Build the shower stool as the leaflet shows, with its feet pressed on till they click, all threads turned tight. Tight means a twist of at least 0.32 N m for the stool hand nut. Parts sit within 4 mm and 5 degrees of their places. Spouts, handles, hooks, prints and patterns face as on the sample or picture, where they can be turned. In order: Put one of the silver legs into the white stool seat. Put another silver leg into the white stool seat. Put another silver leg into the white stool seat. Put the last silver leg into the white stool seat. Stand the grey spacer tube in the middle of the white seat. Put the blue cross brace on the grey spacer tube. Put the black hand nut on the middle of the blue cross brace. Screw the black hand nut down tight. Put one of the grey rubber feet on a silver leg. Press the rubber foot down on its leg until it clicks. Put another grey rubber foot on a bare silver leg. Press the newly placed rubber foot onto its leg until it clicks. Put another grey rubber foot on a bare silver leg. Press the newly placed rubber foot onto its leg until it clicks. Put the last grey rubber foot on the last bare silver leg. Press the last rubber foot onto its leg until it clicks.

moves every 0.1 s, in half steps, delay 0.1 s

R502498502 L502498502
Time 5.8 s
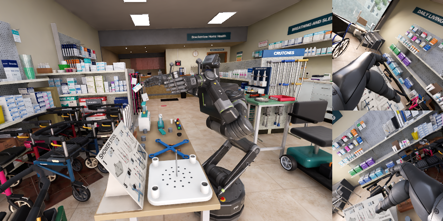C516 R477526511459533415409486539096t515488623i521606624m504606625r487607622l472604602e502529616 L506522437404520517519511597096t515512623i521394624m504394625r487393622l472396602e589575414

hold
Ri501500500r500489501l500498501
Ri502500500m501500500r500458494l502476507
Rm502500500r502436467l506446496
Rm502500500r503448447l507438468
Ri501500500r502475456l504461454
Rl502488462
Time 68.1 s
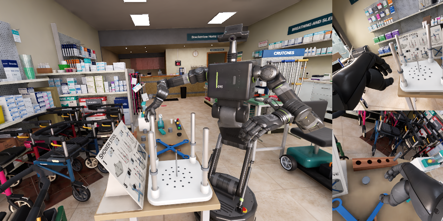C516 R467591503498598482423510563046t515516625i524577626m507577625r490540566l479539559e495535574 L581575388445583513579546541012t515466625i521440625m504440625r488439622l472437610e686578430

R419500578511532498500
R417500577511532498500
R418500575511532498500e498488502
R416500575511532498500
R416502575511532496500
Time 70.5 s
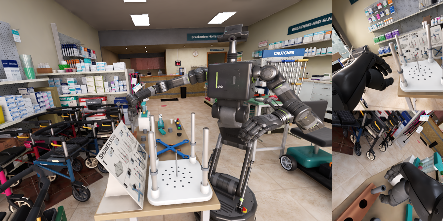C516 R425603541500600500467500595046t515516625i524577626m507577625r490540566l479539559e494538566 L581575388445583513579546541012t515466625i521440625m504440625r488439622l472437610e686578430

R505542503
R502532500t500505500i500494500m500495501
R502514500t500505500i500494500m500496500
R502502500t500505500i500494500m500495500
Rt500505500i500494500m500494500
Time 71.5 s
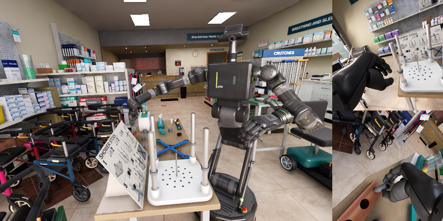C516 R426611542500600501467499595015t515531625i524560626m506562626r490540566l479539559e494541564 L581575388445583513579546541012t515466625i521440625m504440625r488439622l472437610e686578430

Ri500499499m500494499
Rt501505499i499496499m500499499
Rt501511497i499494498m500498498r500500499l500500499
Rt501513497r500500497l500500497
Ri499494498m500497499
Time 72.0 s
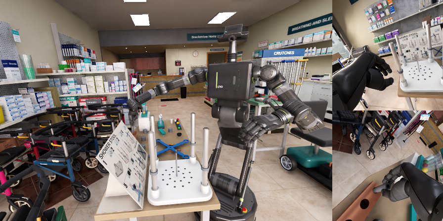C516 R426611542500600501467499595011t515532625i524558626m506559625r490540566l479539559e494541564 L581575388445583513579546541012t515466625i521440625m504440625r488439622l472437610e686578430

Rm500496499r500500497
Ri499493498r500500497l501501498
Rt501509497l501501498
R502494500r500500497l500501498
R502472500e496482507
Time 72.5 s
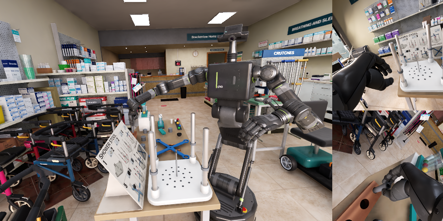C516 R426611542500600501467499595010t514533625i525557626m506559626r490540561l479540555e494541564 L581575388445583513579546541012t515466625i521440625m504440625r488439622l472437610e686578430

R502446498t501510497i498494498m500496498r500500497l500500498
R500426498
R505420495500498500500
R511420486500488500500r499501498l500501498
R518430471500474500500
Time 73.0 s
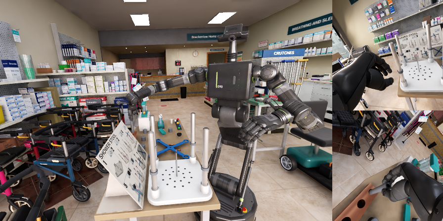C516 R426596541500600501466499594010t514533624i524557626m506559625r491540558l479540553e494534569 L581575388445583513579546541012t515466625i521440625m504440625r488439622l472437610e686578430

R525450458500466500500
R527470454500462500500r500502499
R530482453500462500500
R532484453500462500500
R532484449500460500500
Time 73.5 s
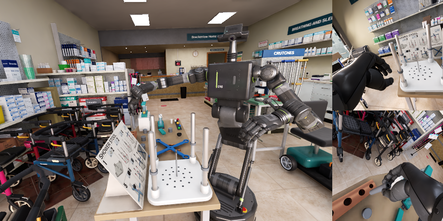C516 R433587530500600501439499579010t514533624i524557626m506559625r490542556l478541551e495531574 L581575388445583513579546541012t515466625i521440625m504440625r488439622l472437610e686578430

R534482450500460498500
R537480448498460498500
R537478448498460500500
R539478447500462500500e499488504
R541476447500462500500
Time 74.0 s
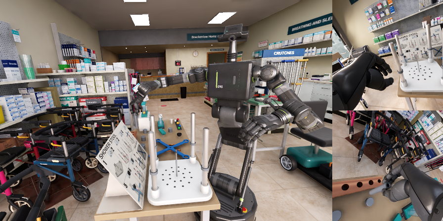C516 R442582517500600501415500553010t514533624i524557626m506559625r490543556l478541551e495529576 L581575388445583513579546541012t515466625i521440625m504440625r488439622l472437610e686578430

R544474443500460500500
R548472444498460500500
R551470441498462500500
R553468439500462500500
R558466436500460500500
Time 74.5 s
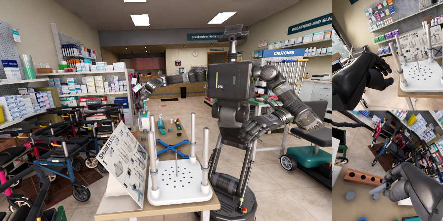C516 R453576503499600500402499521010t514533624i524557626m506559625r490543556l478541551e494528575 L581575388445583513579546541012t515466625i521440625m504440625r488439622l472437610e686578430

R562462435500460498500
R569458432500462498500
R571456430500462500500e488494467
R574458427498460500500
R572460423498460500500
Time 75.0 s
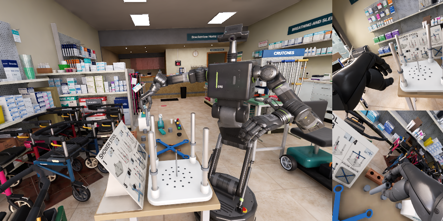C516 R470566485499600500401499486010t514533624i524557626m506559625r490543556l478541551e492527567 L581575388445583513579546541012t515466625i521440625m504440625r488439622l472437610e686578430

R571466418500462500500t502510497
R566470415500462500500
R562478412500460498500
R556484411500460498500e496498430
R555490409500460500500e498496426
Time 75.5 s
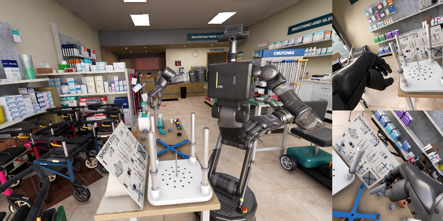C516 R487559464500600500412500453010t515533624i524557626m506559625r490543556l478541551e490528549 L581575388445583513579546541012t515466625i521440625m504440625r488439622l472437610e686578430

R553492407498460500500
R549498408498462500500
R545500405498462500500
R542506402500462500500t502512497i498493498m500495498
R540510400500460500500t502513497
